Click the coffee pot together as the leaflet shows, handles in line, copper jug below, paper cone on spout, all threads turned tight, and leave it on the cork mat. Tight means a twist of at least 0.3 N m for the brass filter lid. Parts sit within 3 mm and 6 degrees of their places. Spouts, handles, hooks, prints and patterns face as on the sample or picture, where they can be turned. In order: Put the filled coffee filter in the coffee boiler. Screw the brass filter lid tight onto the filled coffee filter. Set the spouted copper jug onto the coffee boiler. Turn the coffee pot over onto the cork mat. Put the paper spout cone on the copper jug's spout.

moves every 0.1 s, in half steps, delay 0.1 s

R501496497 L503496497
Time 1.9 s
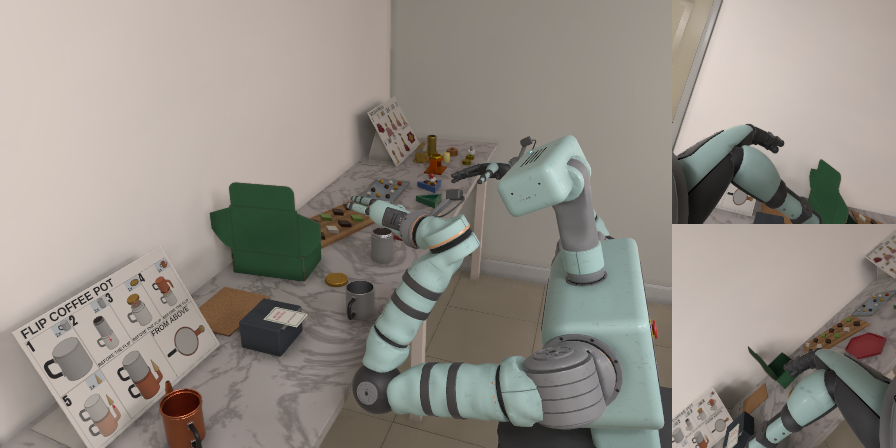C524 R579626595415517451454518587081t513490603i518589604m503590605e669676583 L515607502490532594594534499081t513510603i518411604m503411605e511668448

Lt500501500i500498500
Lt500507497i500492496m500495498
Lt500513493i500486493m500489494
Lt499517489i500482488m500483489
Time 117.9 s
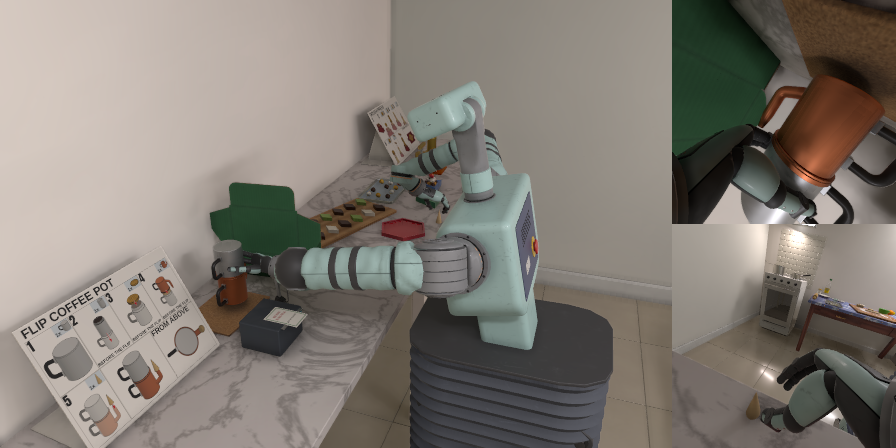C524 R583694712523586546590500455035t513515604i517562605m503563605e607624669 L423678588405482473527499404070t513500606i518417606m504418606e474644515

R505520511502500499500
R507526515
R509528516
R510528513
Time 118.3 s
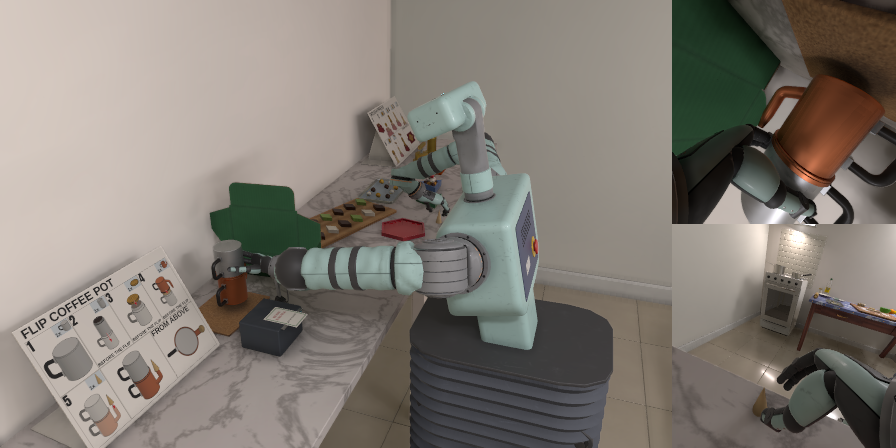C524 R583700716523585547589500455035t513515604i517562605m503563605e604628670 L423678588405482473527498404070t513500606i518417606m504418606e474644515

R509526511t500503500i500497500m500498500
R509520509t500505500i500495500m500495500
R507510506t500505500i500494500
R504504500t500504500m500495500
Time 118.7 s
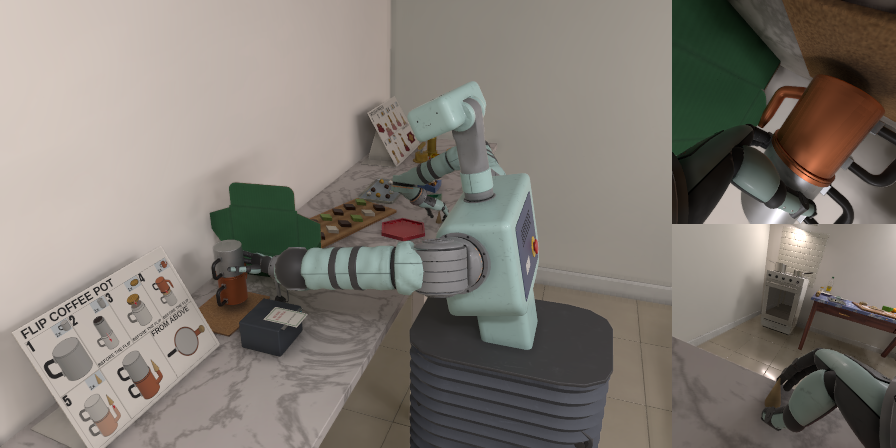C524 R585706719523585547589500455028t513519604i517559606m503560605e603632671 L423678588405482473527498404070t513500606i518417606m504418606e474644515

Rt500504499i500497499m500499500
Rt500501500i501500500m500499500
Rt500501500i500498500
Rt500504499i500496499m500498499
Rt500503500i500496500m500495500 Lt500457494i499522502m500516499
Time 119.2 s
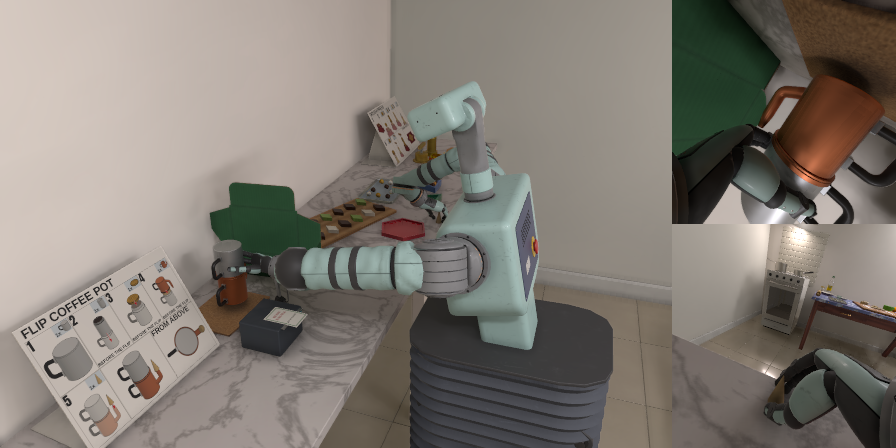C524 R585706719523585547589500455021t513522604i518555605m503557605e603632671 L423678588405482473527499404070t513500606i518417606m504418606e474644515

Rt500503500i500496500
Rt500502501m500496501
Rt500503500i500496500m500495500
Rt500504500i500496500m500495500
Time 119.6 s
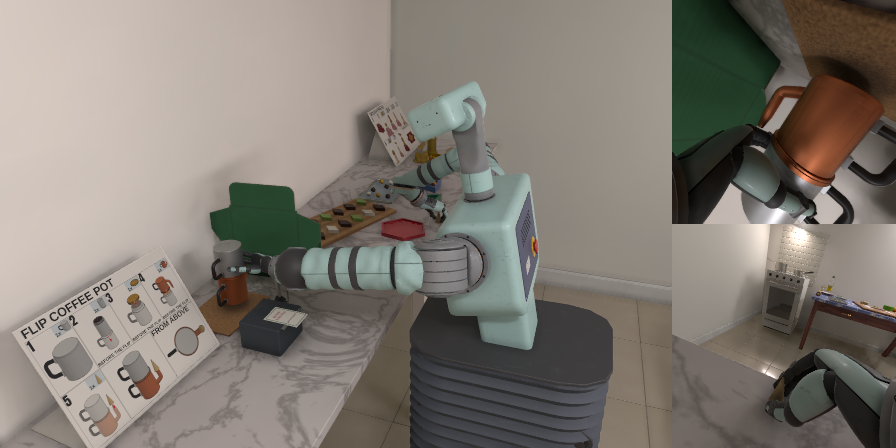C524 R585706719523585547589500455013t513525604i518551605m503552605e603632671 L423678588405482473527499404070t513499606i518417606m504418606e474644515

Rt500499500i500495500m500499500
Rt500503499i500499499m500499499
Rt500508498i500497499m500498499
Rt500507498i500500499m500499499
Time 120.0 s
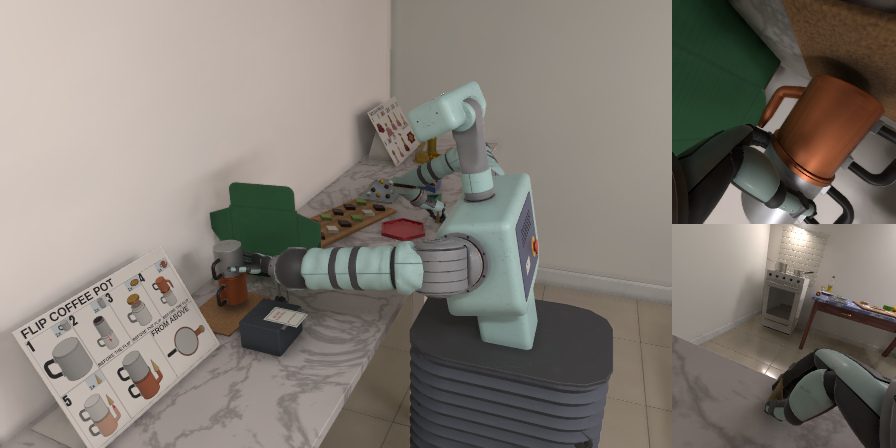C524 R585706719523585547590500455012t513525605i518549605m503550605e603632671 L423678588405482473527499404070t513499606i518417606m504418606e474644515

Ri500498499
Rt500505499m500498499
hold
hold
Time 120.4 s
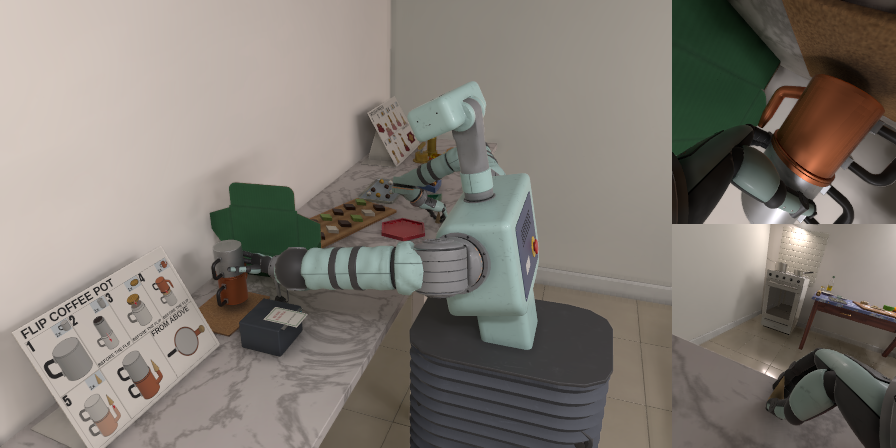C524 R585706719523585547590500455011t513527604i518549605m503551605e603632671 L423678588405482473527499404070t513499606i518417606m504418606e474644515

L501504497502500504500
L501516497502502505500
L500518496
L502514495501500502500
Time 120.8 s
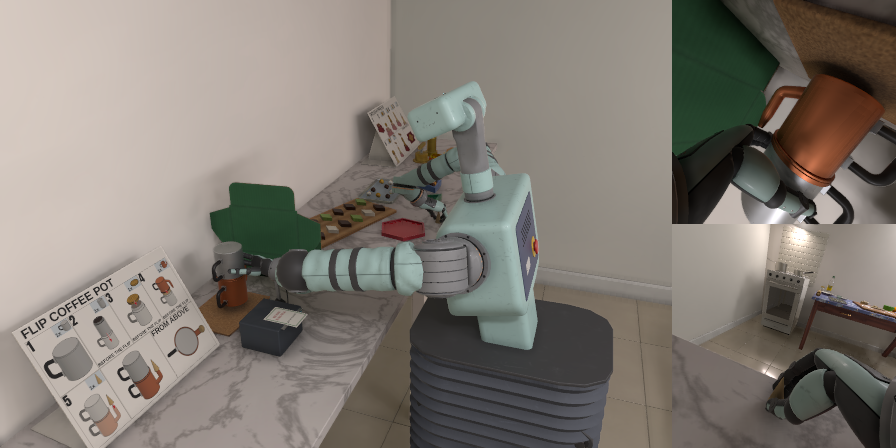C524 R585706719523585547590500455011t513527604i518549605m503551605e603632671 L423680589405480474527500404070t513499606i518417606m504418606e475647515

L503506497
hold
Lt501457494
hold
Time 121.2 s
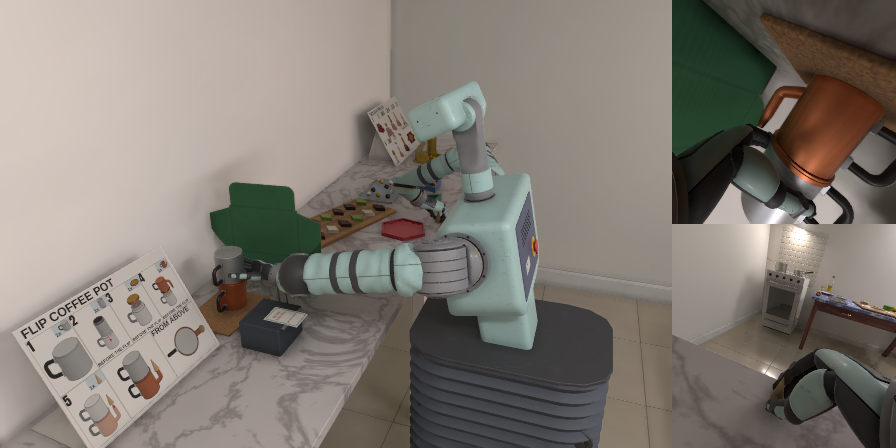C524 R585706719523585547590500455011t513527604i518549605m503551605e603632671 L423682588406480474527500404070t512499606i518417606m504418606e475649516

Lt501467498i499516502m500513500
Lt500489501i500505501m500504500
L503494497t500501500i500499500m500499500
Lt500501500i500499500m500499500
Lt499501500i500499500m500498500
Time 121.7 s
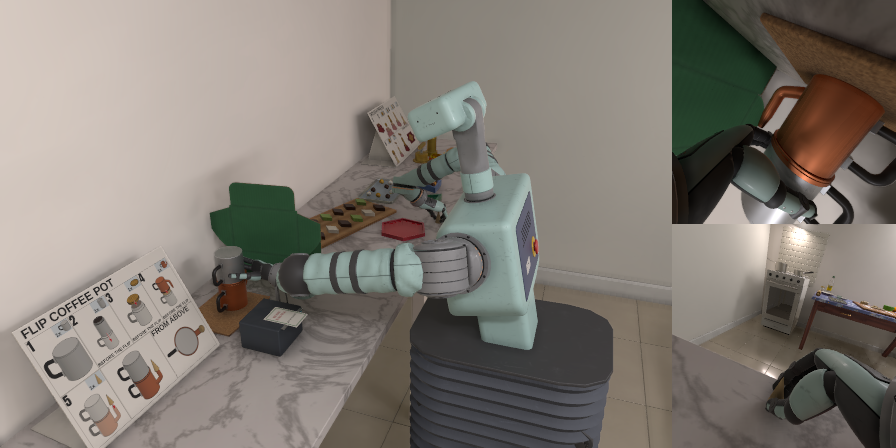C524 R585706719523585547590500455011t513527604i518549605m503551605e603632671 L423682588406480474527500404074t513502605i518414605m504416606e475648516

Lt499501500m500498500
L501496497t499505499i500497498m500494499
R501494497 L501496497t500510497i500494497m500493498
R501478497 L515488500t500509497i500494496m499494498
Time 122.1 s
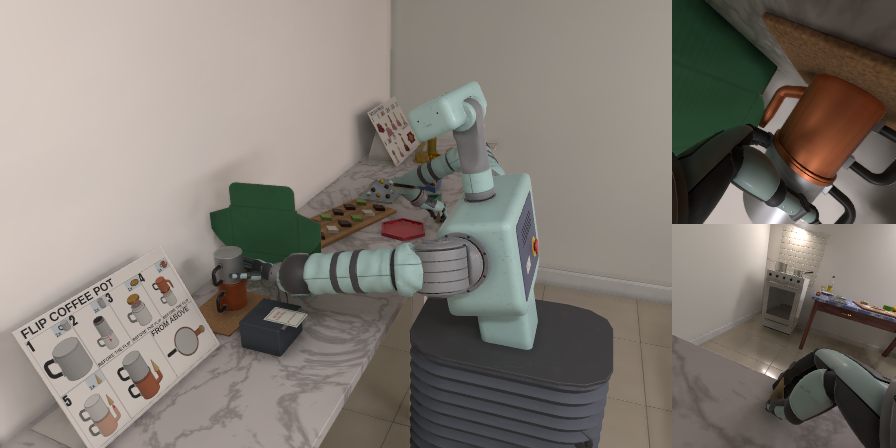C524 R585706719523585547589500455011t513527604i518549605m503551605e603632671 L423682589406480474527500404081t512507604i518411604m504411605e475648516

R498458496 L532480503i499493495
R482450484 L550474504503500497500i500497497e501494502
R458452470 L563472498506500493500i500500499e498494496
R434464455500494500500 L559480480510498483500i500501501e492500477
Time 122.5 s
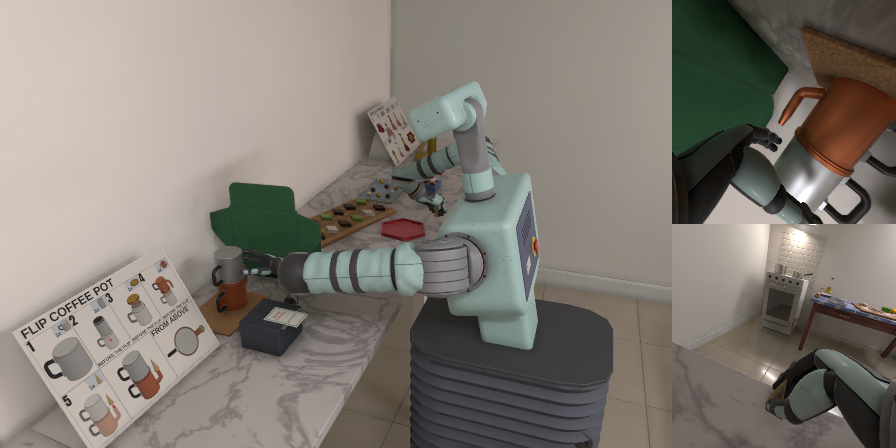C524 R580697716523585547590501455010t513527604i518549605m503550605e603627670 L433677590405483474527501404081t512513602i518407601m503408604e475647515

R417480443500484500500t500506499i499496499 L548490461515498474500e487506460
R413486438502478499500e451496504 L542492451516498471500
R414486435500474500500t500507498m500497500e444492503 L541490449517498468500
R418484434500470500500i500495499e445488500 L540490447517496468500
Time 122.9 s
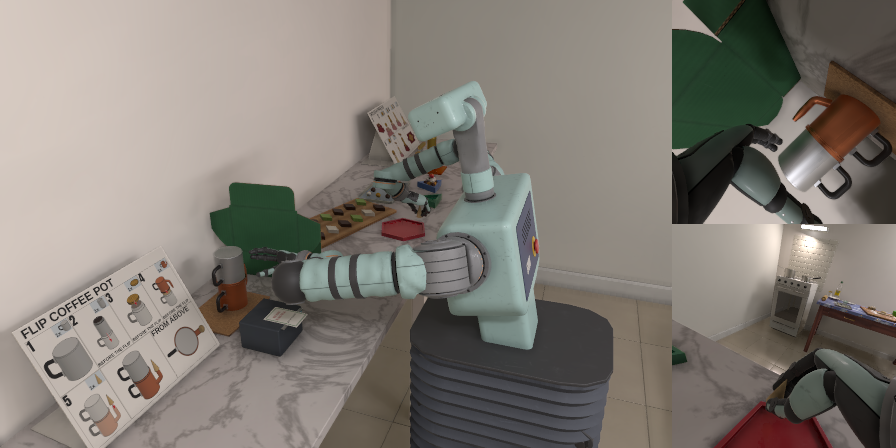C524 R561694703515585550595500470010t513527605i517549605m503550605e595626671 L443677581404507472528506404081t512513602i518407602m503407604e472648504

R421484432500466500500e442482497 L540488447515496469500
R425480430500466500500i500495498e440474494 L536486449517496470500
R427476430500464500500e439468490 L534488448517496470500
R431474430498464501500e437466487 L525490454516496471500
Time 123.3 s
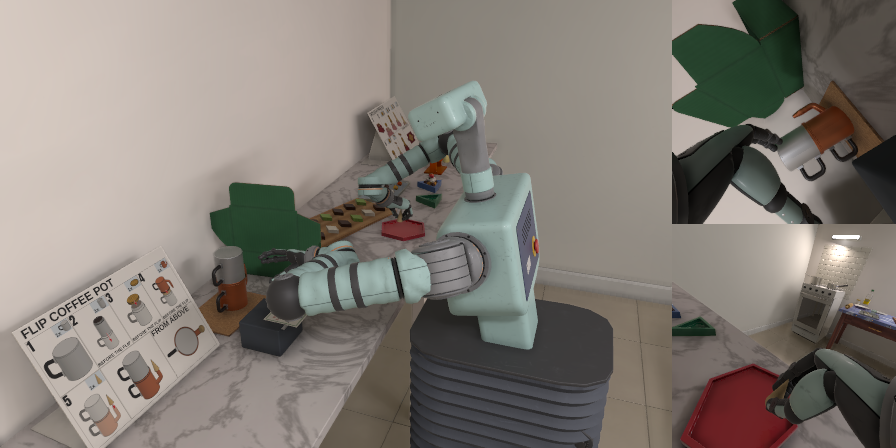C524 R544690688501585553600500497009t513527604i518549605m503550606e582620669 L451675570409533473532511406081t512513602i518408602m503407604e471650492

R435472428498464501500e438466484 L516492467513496475500
R438470429499462498500e439466481 L508494483509498485500
R440468430499462498500e445474481 L503496492
R444466429500464500500e447472475 Le501498497
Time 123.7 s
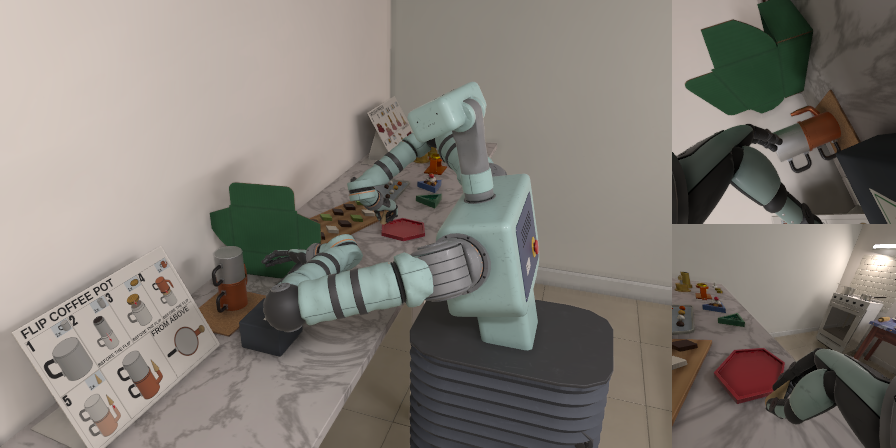C524 R529684672487585551597499526009t513527604i518549605m503550606e570613665 L453675565415545474535513407081t512513602i518408602m503407604e470650487

R448466427500464500500e444464468
R447464425498462501500e449470468
R448462423498464501500
R448460423500464500500 L502496499
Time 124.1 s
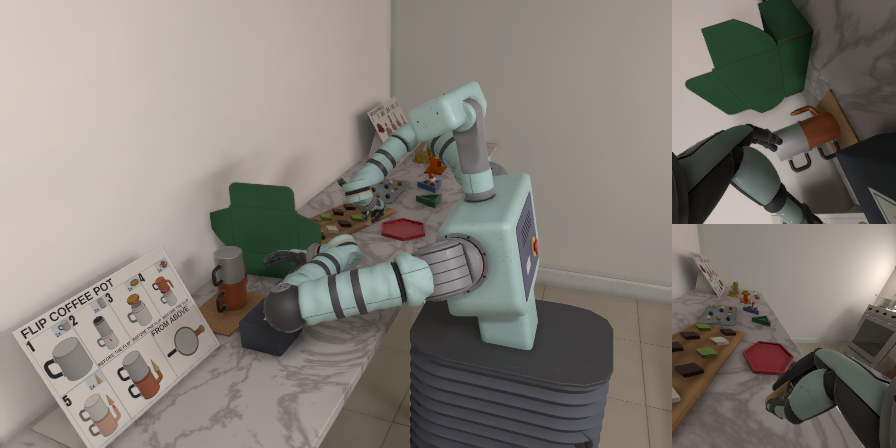C524 R516677656473585545586500552009t513527604i518549605m503550606e560605658 L453675565415545474535513407081t512513602i518408602m503407604e470650487

R450458422500462500500
R451454419500464500500t499506498i500497499m501498498
R452454416500464500500t499505499
R450454417498464501500
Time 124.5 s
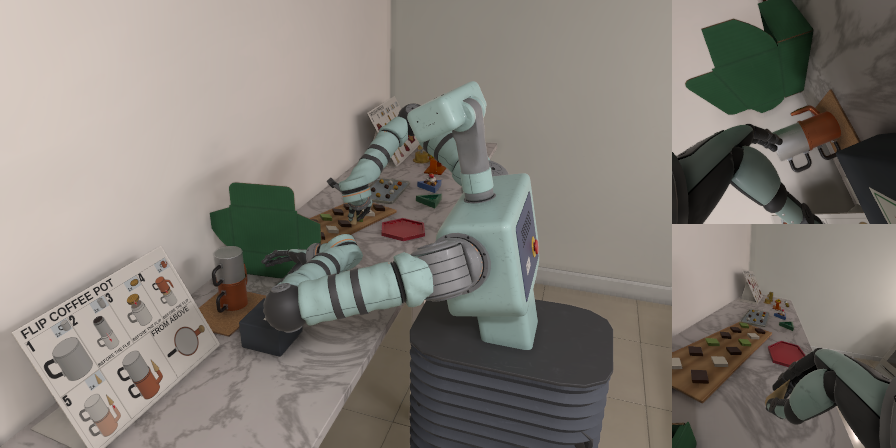C524 R505668637462585536568499574010t513527604i518549605m504550605e550598649 L453675565415545474535513407081t512513602i518408602m503407604e470650487

R449456420498464501500
R446460423500462500500t500506498
R441464428500462500500t501507498
R439468433498462501500i500497500m500497500e471496465
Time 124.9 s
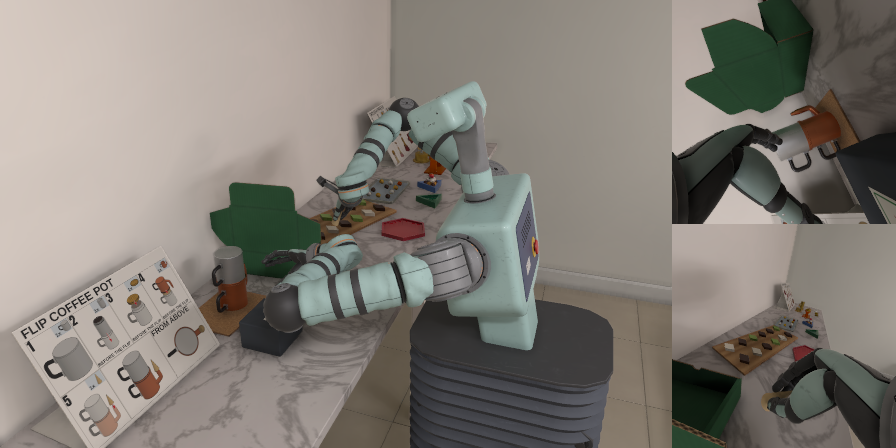C524 R492660620454585524544499590006t513530604i518547604m504549605e543593639 L453675565415545474535513407081t512513602i518408602m503407604e470650487

R437472438498462501500e474502470
R432480445501462502500e474504470
R427486449501462502500t500505499i499497499m500496499e473512475
R420492457498462501500e472524482
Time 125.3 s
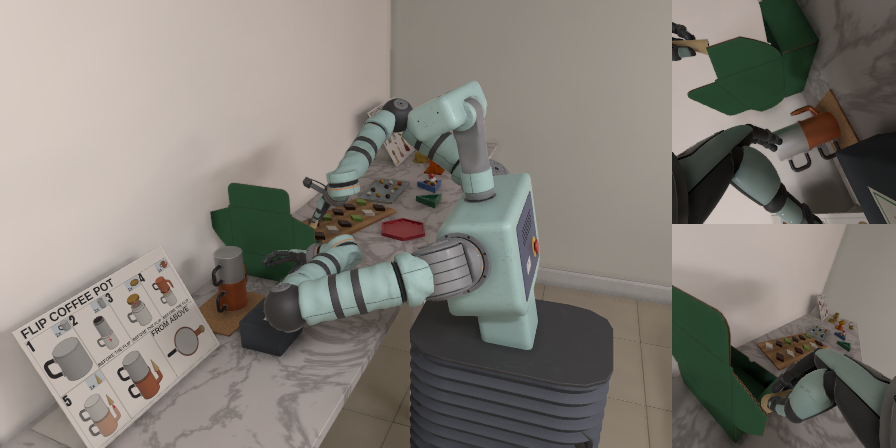C524 R476655606449585510517499599005t513530604i518546605m504549606e537593632 L453675565415545474535513407081t512513602i518408602m503407604e470650487

R413500467498462501500
R407512478499464503500
R403522489499464503500
R403532504499468503500
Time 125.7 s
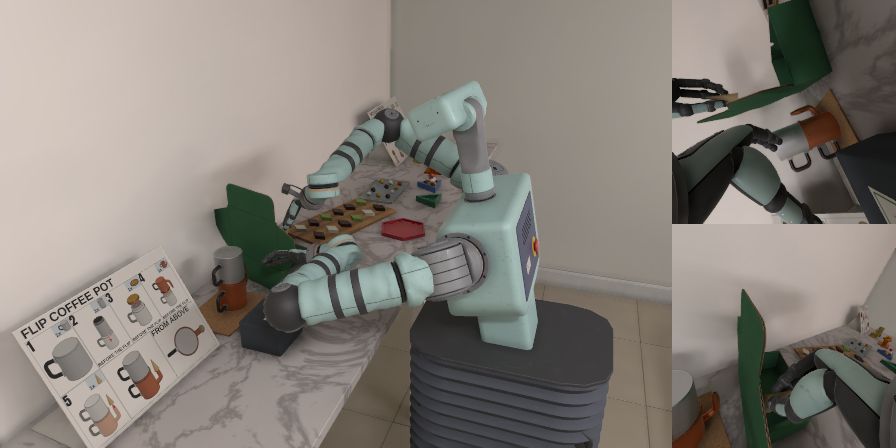C524 R455658600449586495489499599005t513530604i517546605m504549606e531601628 L453675565415545474535513407081t512513602i518408602m503407604e471650487

R406540516499472503500
R409546521499474503500
R417550524501478502500t500506498m500496498
R435550522501484502500i500498499
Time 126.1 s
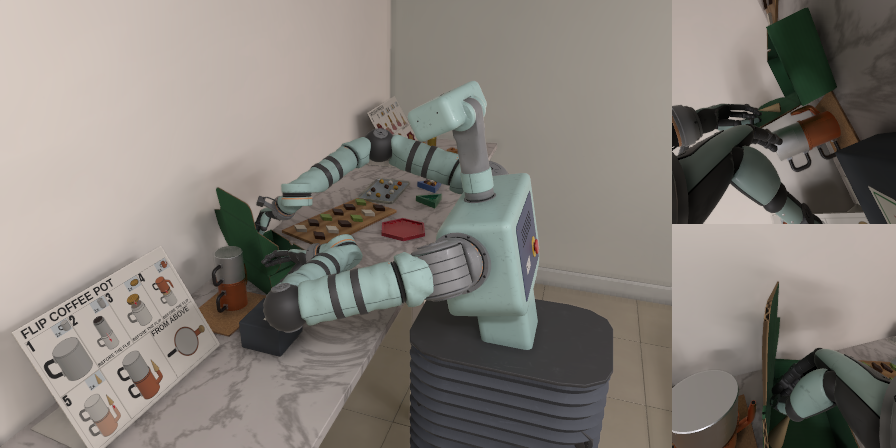C524 R435668603451586485470499595000t512534603i517544604m504546604e525614626 L453675565415545474535513407081t512513602i518408602m503408604e471650487

R455550516499490503500 Lm501499499
R475548509 Lm501498499
R493542503
R500526500t501502500i500500501 Lm500496499
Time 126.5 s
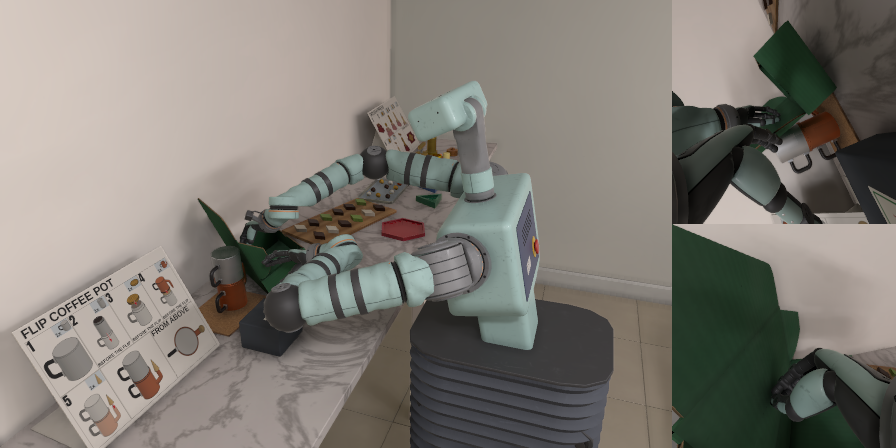C524 R429678605451586483466500594000t512534603i517543603m504545604e522623624 L454675565415545474535513407081t512513602i518408602m504409604e471650487

hold
Lm500496499
R502498499 Lm500496499
Rt501503499i500499499 Lm500495499
Ri500499499
hold
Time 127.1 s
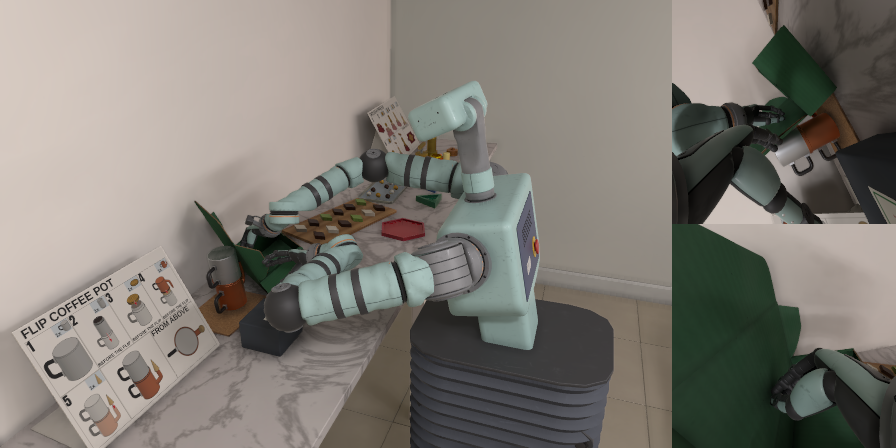C524 R429679604451585483466499594000t512535603i517543604m504545604e522624624 L454675565414545474535513407081t512513602i518408603m504408604e471650487

Lm500495498
Rt501502500i500499500m500500501
R503496503t501500501i501500501
R503496503498500501500t501500500 Lm500495499
R506496504496500502500i500499500
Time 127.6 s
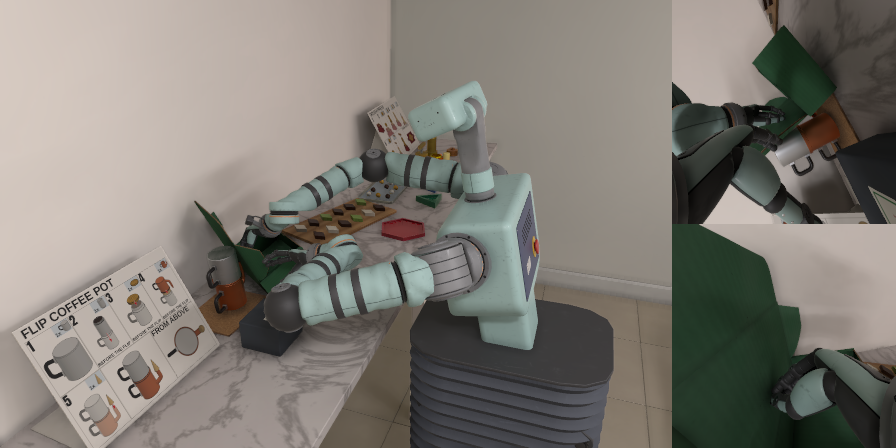C524 R429679604451585483466500594000t512534604i517543605m504545605e523624624 L454675565414545474535513407081t512513602i518408603m504407603e471650487

R509496505495500502500t501503499i500497500m500498500
R509496505495500502500t501504499i500497499
R510494507495500502500
R509494505495500502500t500501500i500498499
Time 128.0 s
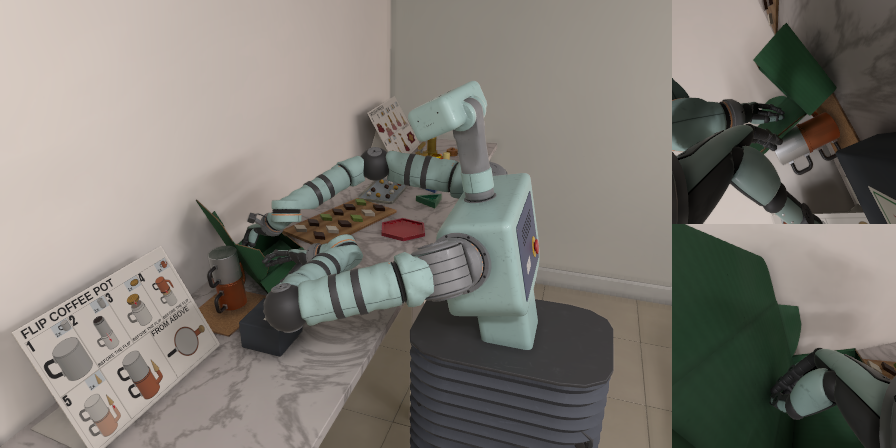C524 R430679605450584479466502594000t513535603i518543605m504543605e524624628 L454675565414545474535513407081t512513602i518408603m504406603e471650487

R509494505495500502500
R509496505495500502500
R511496504493500503500 Lm499497500
R511496506493500503500t501505499i499496499m500499500
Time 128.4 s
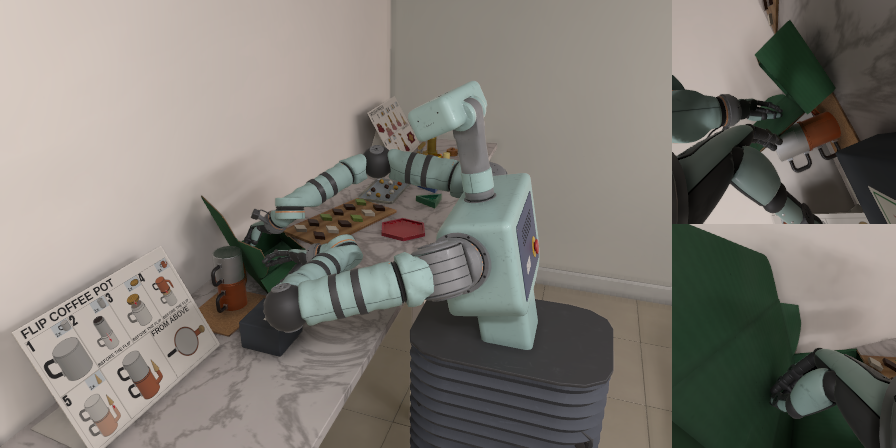C524 R431678606448582476465506594000t512534604i518543605m504543605e526623631 L454675565414545474535513407081t512513602i518408603m504406603e471650487

R512494508494500505500t501502500i500498500m500500499 Lm500498500
R515494509492498506500m500499500
R517494510489498505500t501502499i500497499 Lm500499499
R521494513487500506500 Lm500500499
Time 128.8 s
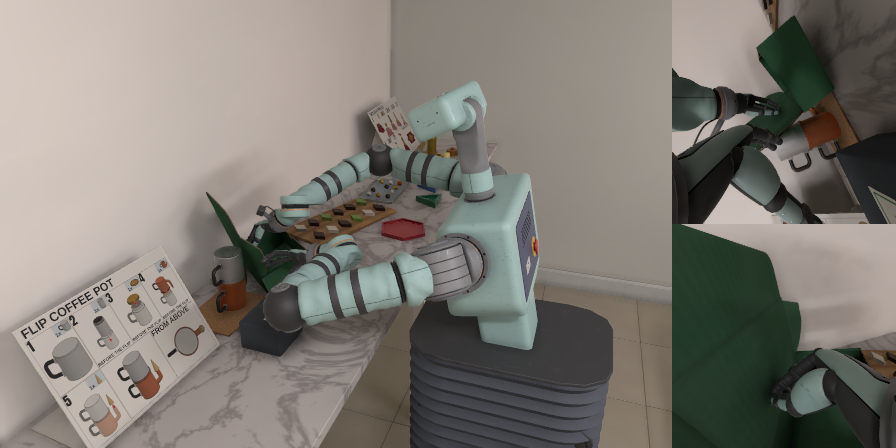C524 R434677608445578470465510593000t513535604i518543606m504543605e529624637 L453675565414545474535513407081t512513602i518408603m503405604e470650487

R521496513487498506500
R520496511487498506500
R520498511485498507500 Lm500501500
R520498511486498508500
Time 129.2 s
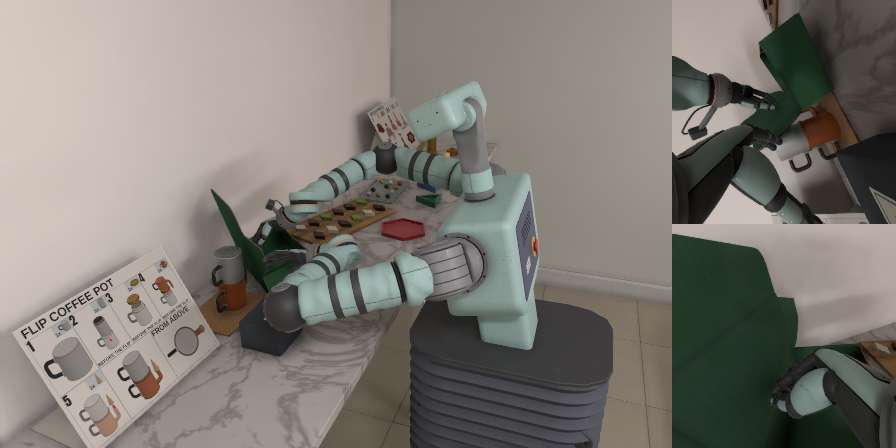C524 R438677610442572462463518591000t513534604i518542605m504542605e535626644 L453675565415545474535513407081t512513602i518408603m503406603e471650487

R518498512488498508500 Lm500501501
R518498512489498505500
R515498509491498504500
R513498505493498503500
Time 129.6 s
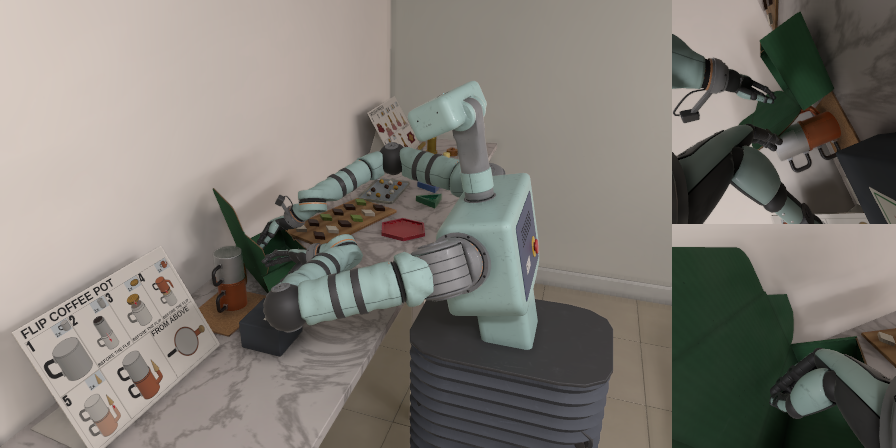C524 R441677613439566455461525589000t513534604i518542605m504542605e540628650 L453675565415545474535513407081t512513602i518408603m503407604e471650487

R511498506493498503500
R511496506
R514492507
R516490506
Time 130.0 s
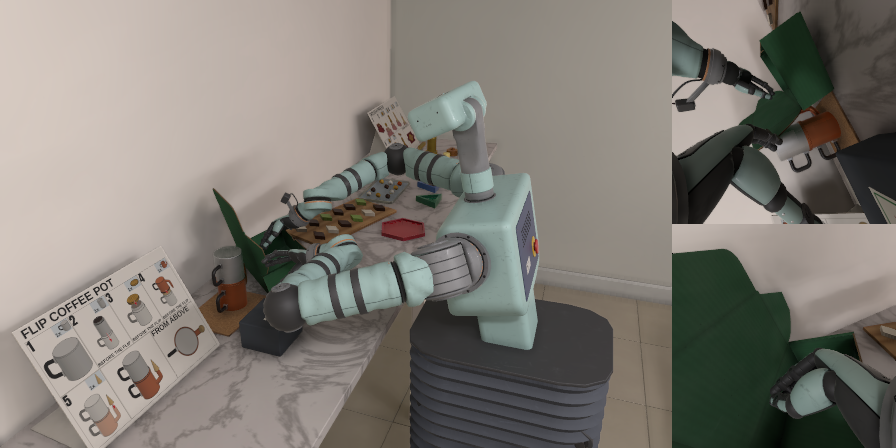C524 R444677614439563452459527587000t513534604i518542605m504542605e543628652 L453675565415545474535513407081t512513602i518408603m503407604e471650487

R518488507
R521486513
R523484512
R519486509
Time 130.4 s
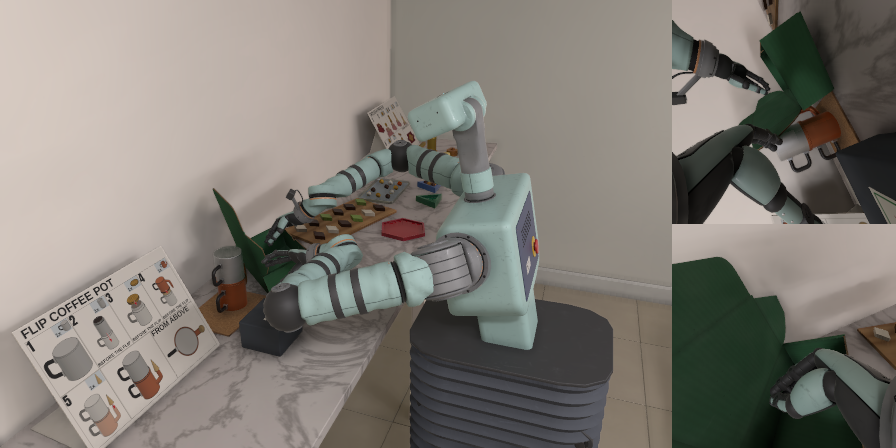C524 R447675617439563452460527587000t513534604i518542605m504542605e547627655 L453675565415545474535513407081t512513602i518408603m503407604e471650487

hold
hold
R501498497502500499500 L502496495
R508500499510494493500 L500494480
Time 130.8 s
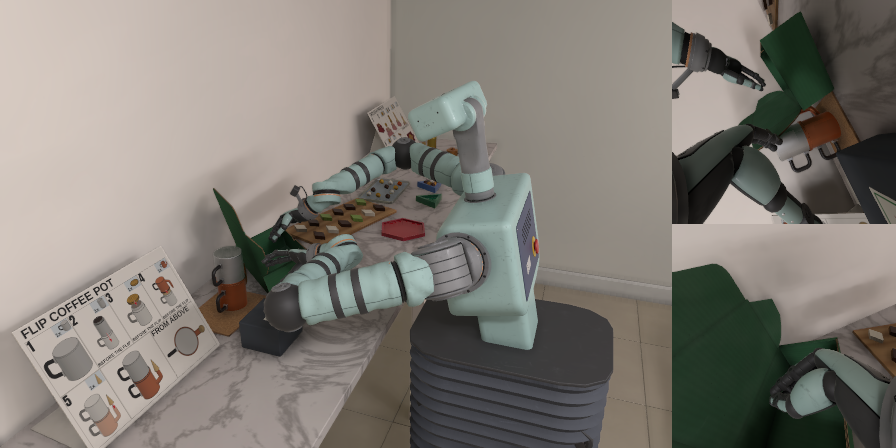C524 R449674617439563452459527587000t513534604i518542605m504542605e547626656 L454675565415545474535513407081t512513602i518408603m503407604e471650487

R514502498520488487500 L498490461
R518504496527486481500 L498486446
R519506494529484481500 L497484440
R518506496530484480500 L495484439e504470441
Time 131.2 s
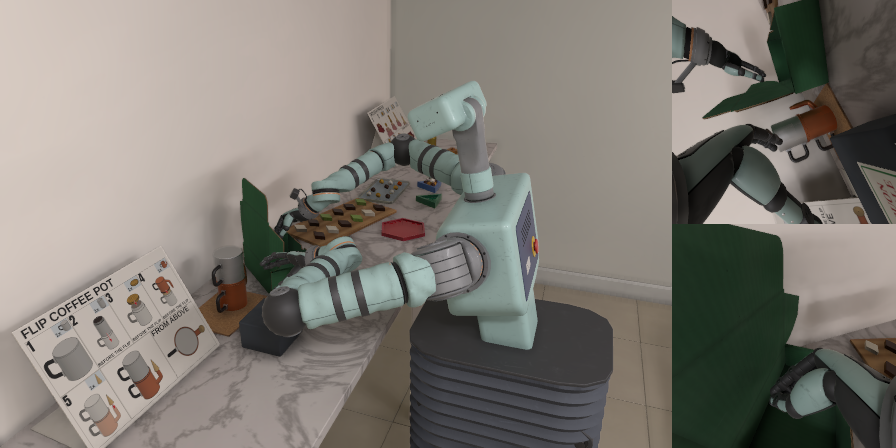C524 R452675617450576458454518587000t513534604i518542605m504542605e546621654 L453673556414545475535513407081t512513602i518408603m503407604e471647476

R519506498530486478500 L495484441
R518506496528486479500 L496484443
R517508494528484479500 L496484443
R516516497528486479500 L498486451
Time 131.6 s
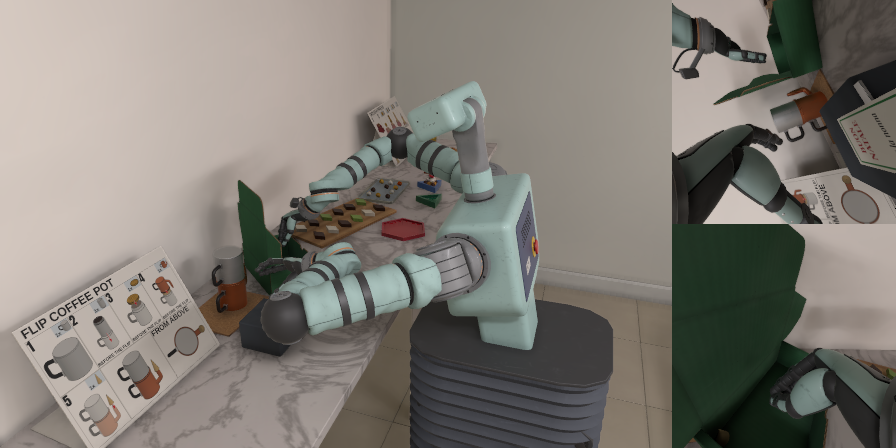C524 R456678617467590472446507584000t513534604i518542605m504542605e542615650 L452670543414545475534513407081t512513602i518408603m503407604e474641462

R516526497528488479500 L500488461
R512542497521490479500 L499492478
R507554497516496482500
R504552498511498486500 L503498501
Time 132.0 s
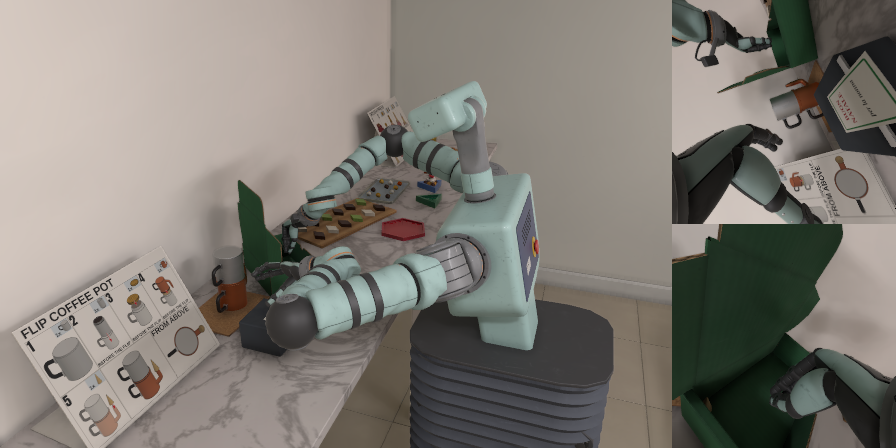C524 R460686617484598487439501580000t513534604i518542605m504542605e536615644 L451668536414545475535513407081t512513602i518408603m503407604e476638456

R504538498509500490500
R513520501
R522506501
R526500504
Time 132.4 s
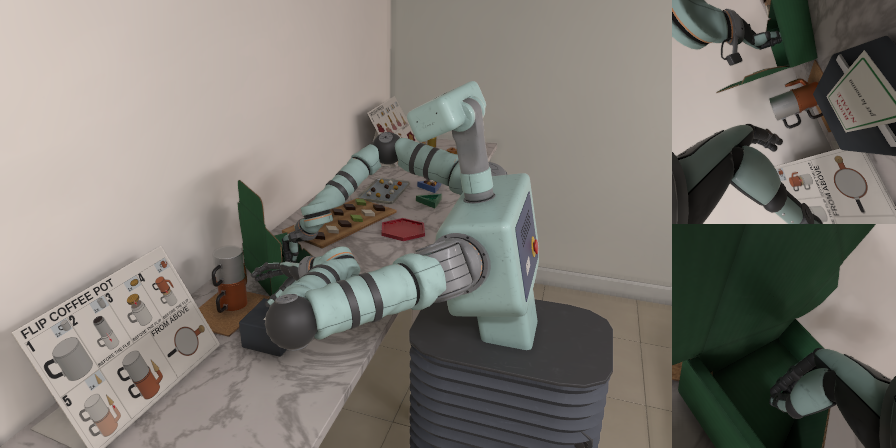C524 R461694617491599492439500580000t513534604i518542605m504542605e534617642 L451669536415545474535513407081t512513602i518408603m503407604e476638456

R525500506
R525500506
R525500506
R523498507
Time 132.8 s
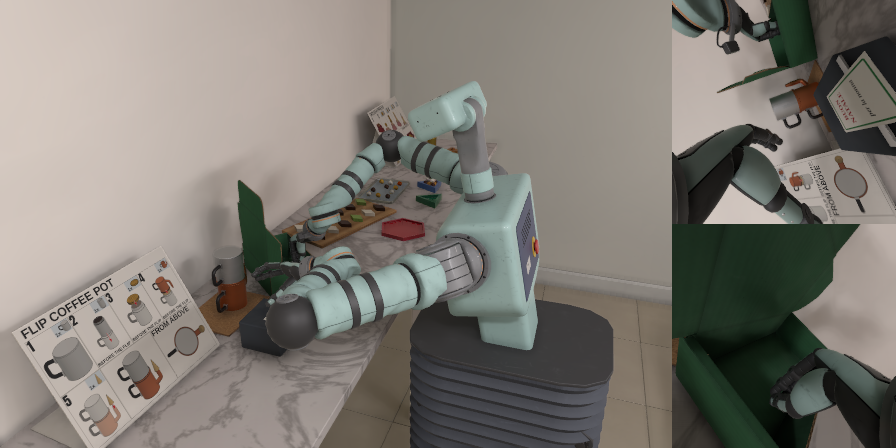C524 R466695618490599492439500579000t513534604i518542605m504542605e537616645 L451669536415545474535513407081t512513602i518408603m503407604e476638456

R523498507
R522498510500498500500
R519498513500496500500
R516498517500492500500
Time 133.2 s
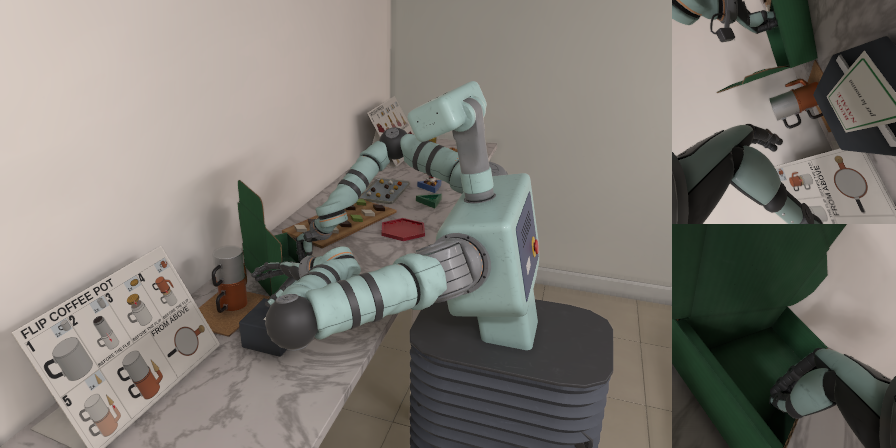C524 R471695620490599492438500579000t513534604i518542605m504542605e540615648 L451669536415545474535513407081t512513602i518408603m503407604e476638456

R513498520500490500500
R511498524500490500500
R508496523500490500500
R508496523500490500500
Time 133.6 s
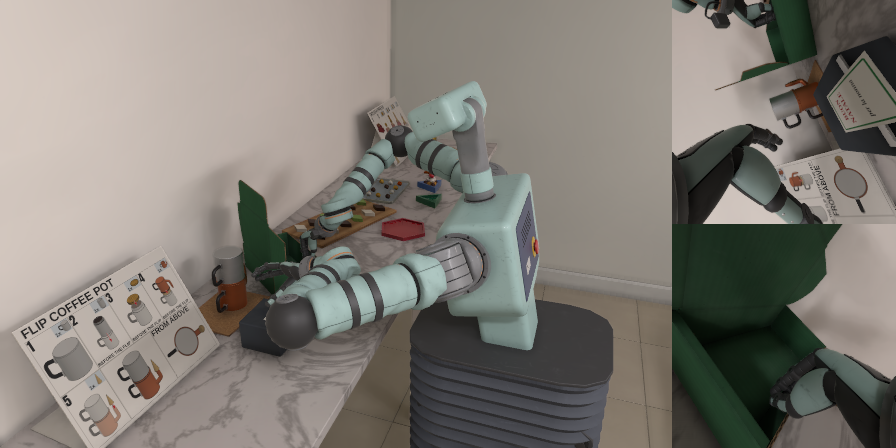C524 R473695625491599492433500574000t513534604i518542605m504542605e545615652 L451669536415545474535513407081t512513602i518408603m503407604e476638456

R509498520500492500500
R506498513500494500500
hold
hold
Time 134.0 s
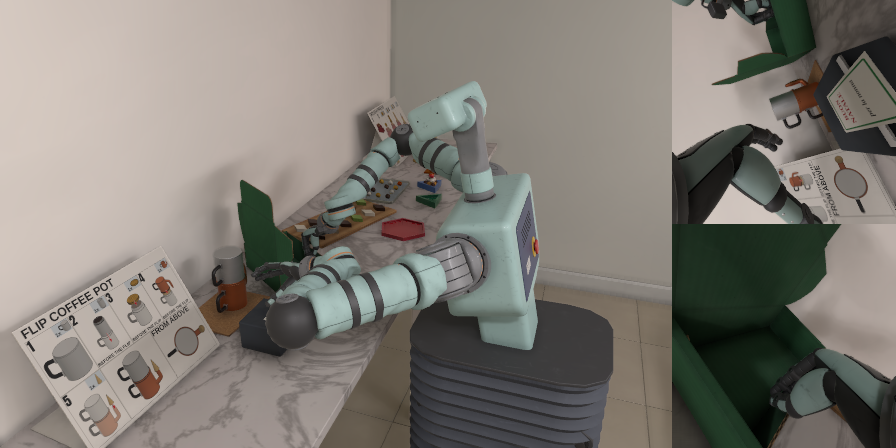C524 R474695628492599491429500570000t513534604i518542605m504542605e548615654 L451669536415545474535513407081t512513602i518408603m503407604e476638456

R502496499
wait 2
R503498501 L503498501
L503498503
hold
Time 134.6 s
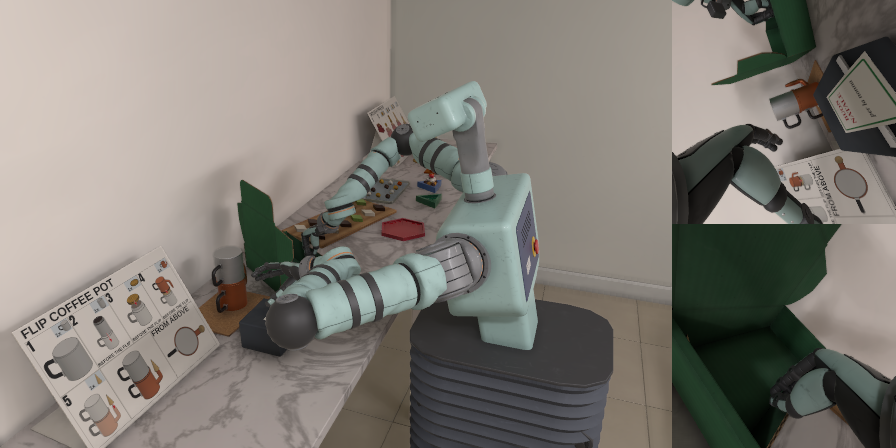C524 R474695628492599491429500570000t513534604i518542605m504542605e548615654 L451669537415545474535513407081t512513602i518408603m503407604e476638456

R503496501
hold
hold
R495482494504504498500
R489466485506508495500t500497500i500504500m500505500
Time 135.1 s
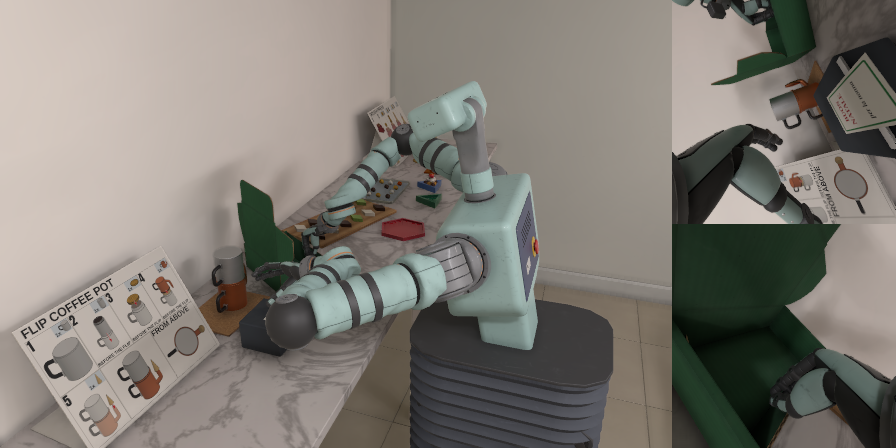C524 R474695629492599492429500571000t513534604i518542605m504542605e547614654 L451669537415545474535513407081t512513602i518408603m503407604e476638456

R491456480506512495500t500489501i501514501m500514501
R497452479503514497500t500484501i501514500m500517500
R505454476501514497500t500486500i500515500m500514500
R513462470502514499500t500491500m500508500
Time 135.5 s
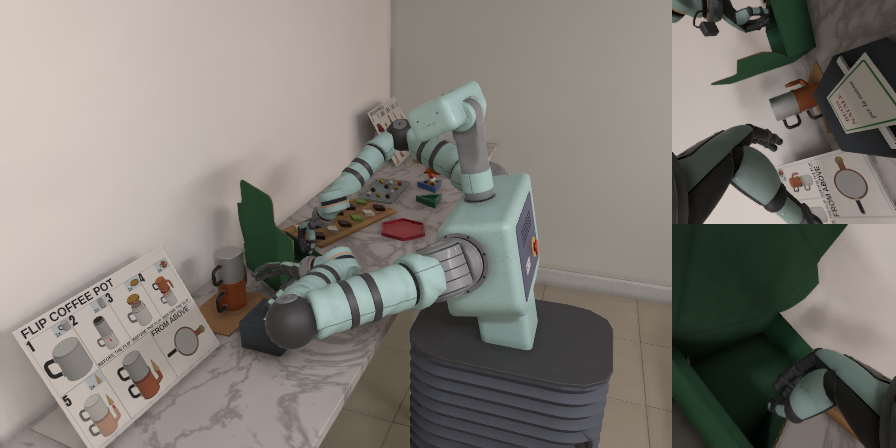C524 R472686624494600495436500577020t513523605i519554606m504556605e544608648 L451669536415545474535513407081t512513602i518408603m503407604e476638456

R519476463500514500500t500496500
R523492459500512500500
R523508463500510500500
R519520470500506500500
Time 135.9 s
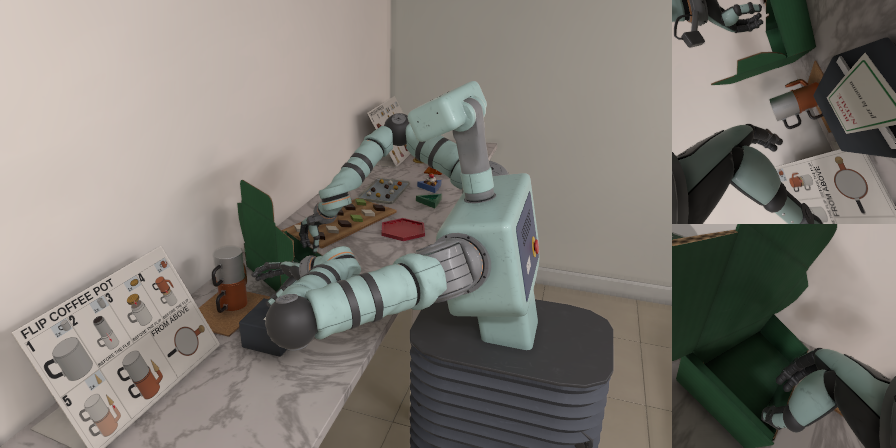C524 R476682616494600496444499583032t512517605i518561605m503561605e540605644 L451669537415545474535513407081t512513602i518408603m503407604e476638456

R512532484
R505538496500502500500t500504500i500497500m500497500
R503532501i500498500m500499500
R503522501t501508499i499495499m500498499
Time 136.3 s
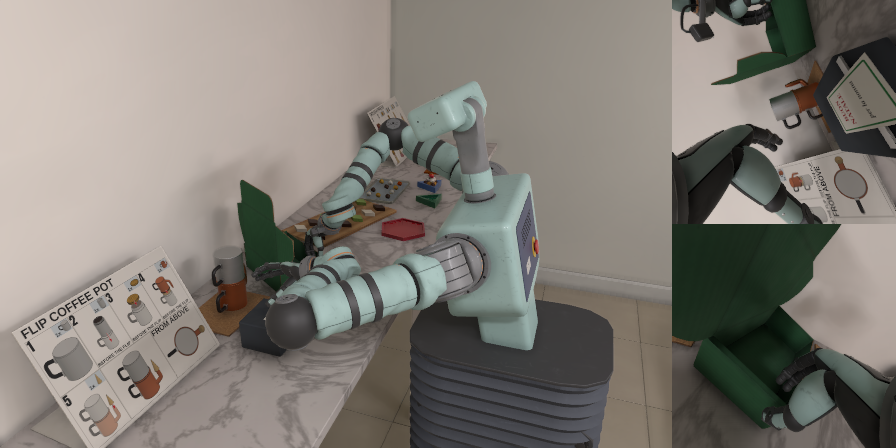C524 R478690613494600497446499584029t513519605i518560605m504560605e537609643 L451669537415545474535513407081t512513602i518408603m503407604e476638456

R502510499t500501500i500499500m500499500
Rt500503499i500497499m500498499
Rt500499500i500499500m500499500
R503498501t500502500
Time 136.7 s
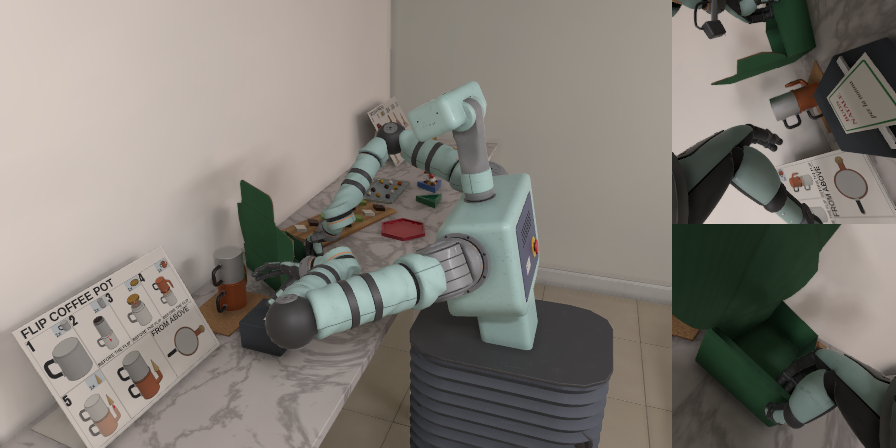C524 R478692613494600497446499584022t513523604i518557605m504558605e537611642 L451669536415545474535513407081t512513602i518408603m503407604e476638456

Rt500505499i500498500m500499500
Rt500506499i500497500
Rt500503500i500497500m500496500
Rt500501501i500497501
Rt500501501i500497500m500496500
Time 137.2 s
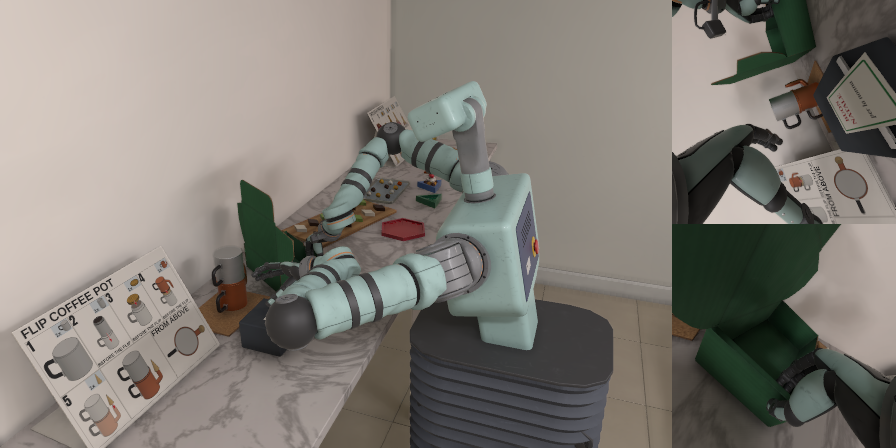C524 R478693613494600497446500584015t513527604i518554605m504556605e537611643 L451669537415545474535513407081t512513602i518408603m503407604e476638456

Rt500502500i500496500m500496500
Rt500504500i500495500m500496500
Ri500495500m500496500
Rt500503501i500501500m500496501
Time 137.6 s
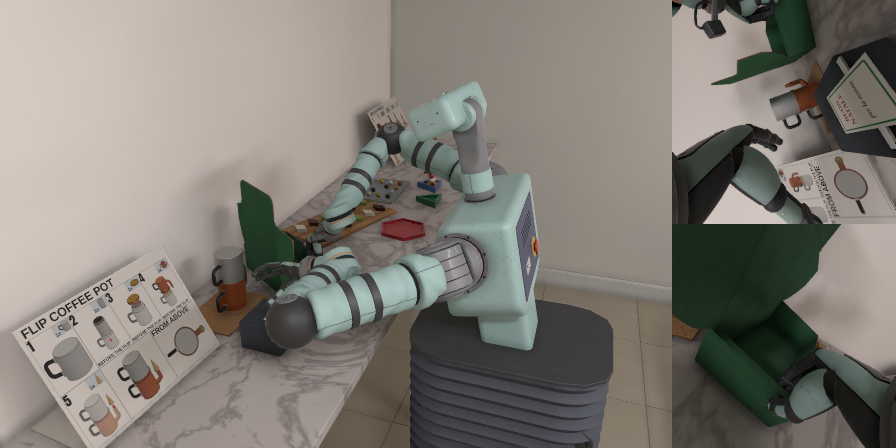C524 R478693613494600497446500584009t513529604i518550606m504551605e537611643 L451669537415545474535513407081t512513602i518408603m503407604e476638456

Rt500498500i500501499m500496500
Rt500503499i500496499m500500499
Rt500507497i500493498m500499498
Rm500500499
Rm500499500
